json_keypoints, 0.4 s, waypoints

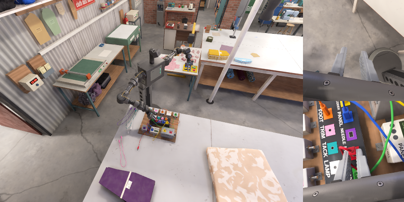R 512 -396 992, 51 30 -81, 52 -86 0, 13. L 334 523 1165, 46 -27 -85, -50 -87 0, 27. Base. Camera 1160 -1067 2391, -48 45 -75, 69 72 -1
{"right": {"points": [450.9, -432.0, 1088.8, 503.2, -381.8, 991.7, 520.1, -409.8, 991.8]}, "left": {"points": [279.6, 555.1, 1266.5, 322.7, 502.9, 1164.7, 346.0, 543.4, 1164.5]}, "base": [0.0, 0.0, 0.000]}

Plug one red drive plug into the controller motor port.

{"right": {"points": [450.7, -432.0, 1078.3, 506.3, -387.1, 981.3, 516.6, -404.3, 981.4]}}
